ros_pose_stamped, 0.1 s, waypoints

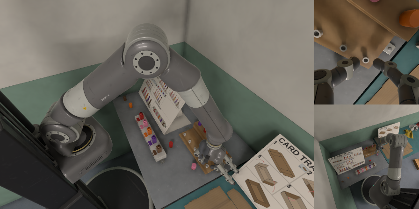R 453 -390 47, 1 -6 -100, 18 -98 6, 24, tips 0 -25 176, 30 121 160, 0 23 178, -30 122 160. Base. Camera 47 -483 831, 47 51 -72, 71 -70 -3
pose: {position: {x: 0.4534, y: -0.3895, z: 0.0473}, orientation: {x: 0.995, y: 0.091, z: 0.003, w: 0.031}}
gripper: {position: 0.0243}
thumb: {thumb_x: 0.0000, thumb_y: -0.0251, thumb_z: 0.1757}
index: {index_x: 0.0303, index_y: 0.1209, index_z: 0.1604}
middle: {middle_x: 0.0000, middle_y: 0.0225, middle_z: 0.1782}
ring: {ring_x: -0.0303, ring_y: 0.1216, ring_z: 0.1597}
base: {forward: 0.0000, left: 0.0000, turn_left: 0.000}

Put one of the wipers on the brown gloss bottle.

pose: {position: {x: 0.4534, y: -0.3895, z: 0.0353}, orientation: {x: 0.995, y: 0.091, z: 0.004, w: 0.032}}
gripper: {position: 0.0190}
thumb: {thumb_x: 0.0000, thumb_y: -0.0227, thumb_z: 0.1752}
index: {index_x: 0.0303, index_y: 0.1239, index_z: 0.1575}
middle: {middle_x: 0.0000, middle_y: 0.0195, middle_z: 0.1773}
ring: {ring_x: -0.0303, ring_y: 0.1255, ring_z: 0.1560}
base: {forward: 0.0002, left: 0.0000, turn_left: 0.000}
